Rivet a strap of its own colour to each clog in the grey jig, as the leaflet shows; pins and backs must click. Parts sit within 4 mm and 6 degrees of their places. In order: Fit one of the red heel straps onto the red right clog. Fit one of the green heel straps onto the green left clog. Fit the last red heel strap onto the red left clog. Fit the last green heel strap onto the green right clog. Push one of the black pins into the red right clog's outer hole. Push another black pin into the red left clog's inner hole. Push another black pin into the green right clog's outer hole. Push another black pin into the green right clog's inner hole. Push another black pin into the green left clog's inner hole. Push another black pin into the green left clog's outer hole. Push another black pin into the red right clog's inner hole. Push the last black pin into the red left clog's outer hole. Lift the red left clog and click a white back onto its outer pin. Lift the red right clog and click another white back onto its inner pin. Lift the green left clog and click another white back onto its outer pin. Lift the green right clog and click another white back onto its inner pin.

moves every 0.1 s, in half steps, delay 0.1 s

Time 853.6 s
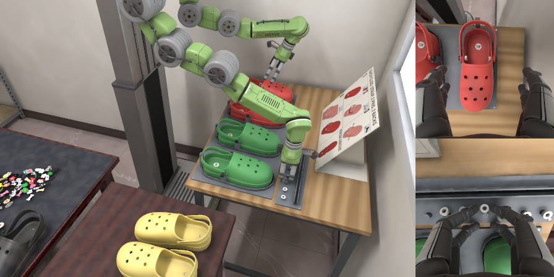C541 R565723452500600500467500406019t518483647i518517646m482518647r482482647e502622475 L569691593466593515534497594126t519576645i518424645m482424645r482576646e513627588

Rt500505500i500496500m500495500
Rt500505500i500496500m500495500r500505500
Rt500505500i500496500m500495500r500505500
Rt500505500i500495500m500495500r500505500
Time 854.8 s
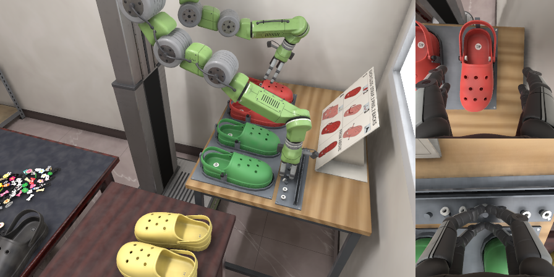C541 R565722452500600500467500406000t518493646i518509645m482506646r482494646e501622475 L569691593466593515534497594126t519576645i518424645m482424645r482576646e513627588

R497484501
R495484501
R496488502
hold
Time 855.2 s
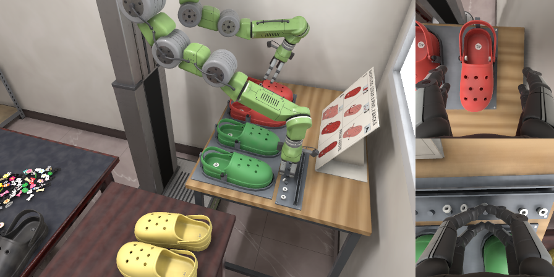C541 R565720452500600500467500406000t518493646i518509645m482506646r482494646e500622476 L569691593466593515534497594126t519576645i518424645m482424645r482576646e513627588

hold
R498498499
hold
R496498500500498500500
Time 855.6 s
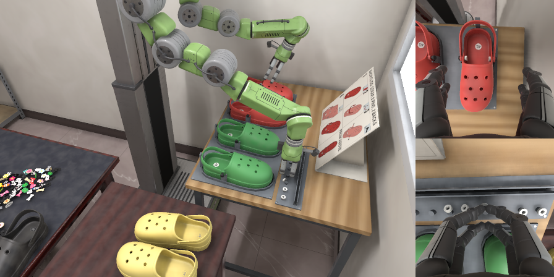C541 R565720452500600500467500406000t518493646i518509645m482506646r482494646e500621476 L569691593466593515534497594126t519576645i518424645m482424645r482576646e513627588

R493496500500492500500
R491492499500486500500e492510502
R491494499500480500500e486520504
R491498499500478500500
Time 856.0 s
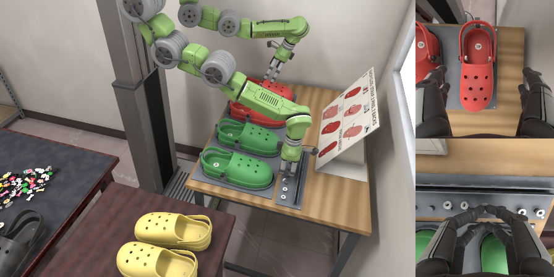C541 R564719452500600500474500403000t518493646i518509645m482506646r482494646e499622476 L569691593466593515534497594126t519576645i518424645m482424645r482576646e513627588

R494502499500484500500
R497504498500492500500
R498506499
R500504500
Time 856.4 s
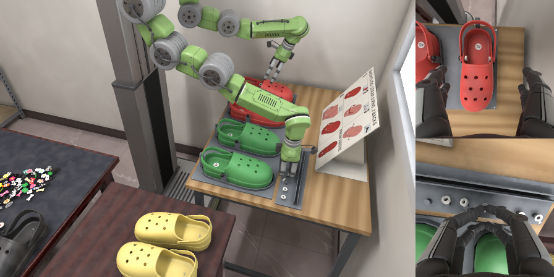C541 R563720452500600500484500401000t518493646i518509645m482506646r482494646e498624476 L569691593466593515534497594126t519576645i518424645m482424645r482576646e513627588

R500502500
hold
hold
hold
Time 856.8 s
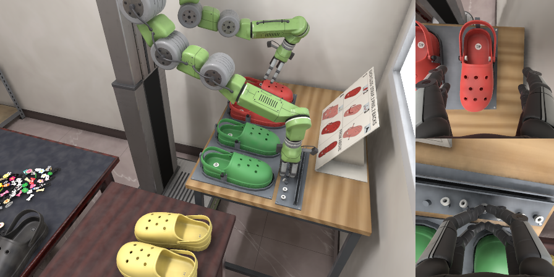C541 R564721451500600500484500401000t518493646i518509645m482506646r482494646e498624476 L569691593466593515534497594126t519576645i518424645m482424645r482576646e513627588

hold
hold
R495502501
hold
hold
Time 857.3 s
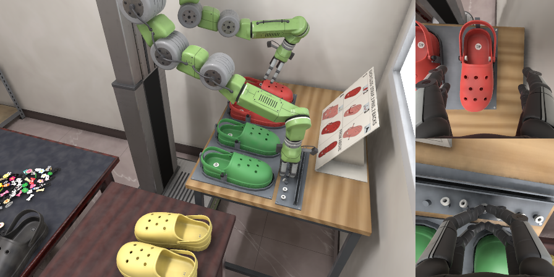C541 R564721451500600500483500401000t518493646i518509645m482506646r482494646e498625476 L569691593466593515534497594126t519576645i518424645m482424645r482576646e513627588

hold
R496500500
hold
hold
R497498501i500494498m500494497
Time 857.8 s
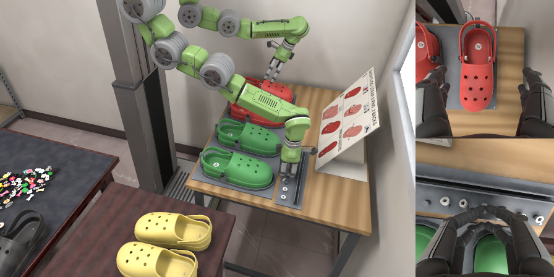C541 R564721451500600500483500401000t518493646i518509645m482506646r482494646e498625476 L569691593466593515534497594126t519576645i518424645m482424645r482576646e513627588

Rt500500499i500497498m500498498r500502498
Rt500494500i500504500m500506500r500494500
Rt500490501i500508501m500511501r500489501
R497498501t500490501i500509502
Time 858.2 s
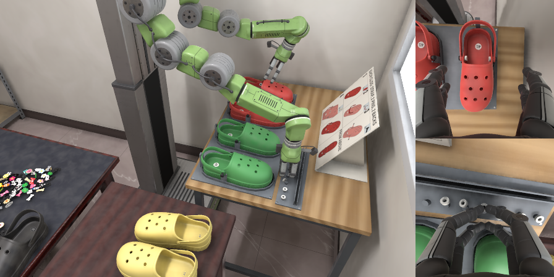C541 R564721451499600500483500401003t518491645i518510645m482508645r482492645e498625476 L569691593466593515534497594126t519576645i518424645m482424645r482576646e513627588

Rt500494501
hold
hold
Rm500501500
R497494501
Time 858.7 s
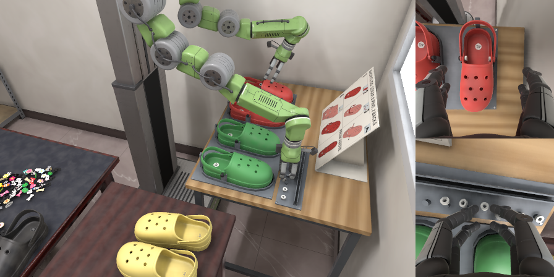C541 R564721452500600500483500401019t518483647i518517647m482517647r482483647e498625476 L569691593466593515534497594126t519576645i518424645m482424645r482576646e513627588

R497490501
R497484501
R498480499
R496478500
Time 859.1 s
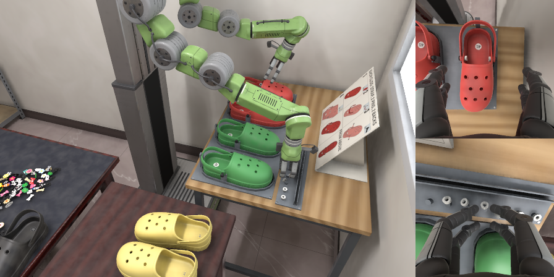C541 R564719451500600500483500401019t518482647i518517647m482518647r482483647e498624476 L569691593466593515534497594126t519576645i518424645m482424645r482576646e513627588

R497478501
R497480501
R497486501
hold
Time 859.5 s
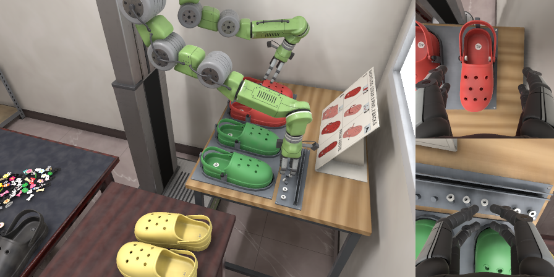C541 R563715452500600500484500401019t518482647i518517647m482518647r482483647e496623477 L569691593466593515534497594126t519576645i518424645m482424645r482576646e513627588

hold
hold
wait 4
R500496500
hold
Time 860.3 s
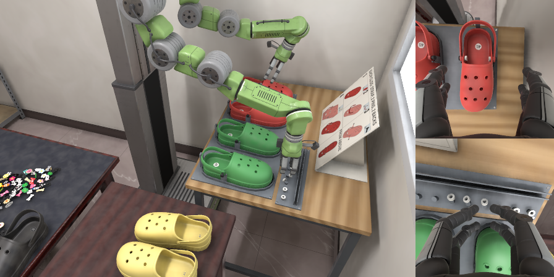C541 R564714451500600500483500401019t518482647i518517647m482518647r482483647e496623477 L569691593466593515534497594126t519576645i518424645m482424645r482576646e513627588

R497498501
hold
R497498501499498497500
R503496499500496484500e469528505
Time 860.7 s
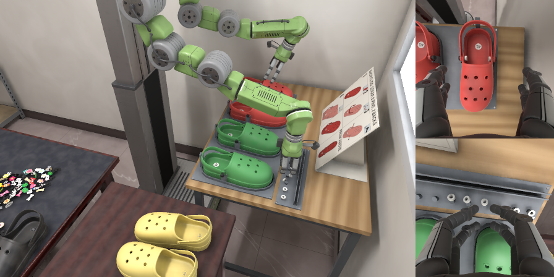C541 R564714451500600500484500401019t518482647i518517647m482518647r482483647e496623477 L569691593466593515534497594126t519576645i518424645m482424645r482576646e513627588

R507496500504494470500
R509496501505492455500e419556516
R511496502504490445500e407558520
R508498502501492438500
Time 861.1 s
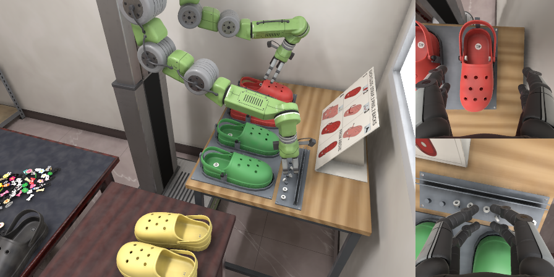C541 R567714452524597503489506401019t518482647i518517647m482518647r482483647e485631479 L569691593466593515534497594126t519576645i518424645m482424645r482576646e513628588

R507498500499496437500
R504500498496500442500
R503502495497502450500
R504500493496504463500
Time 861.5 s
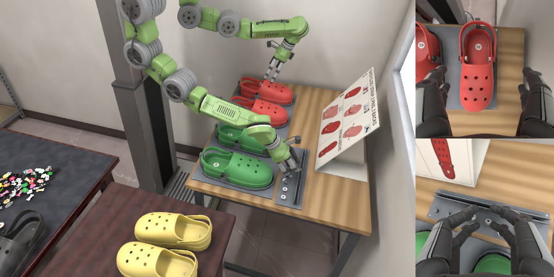C541 R569713452562579503495508400019t518482647i518517647m482518647r482483647e466642484 L569691593466593515534497594126t519576645i518424645m482424645r482576646e513628588

R502500492496504475500
hold
hold
hold
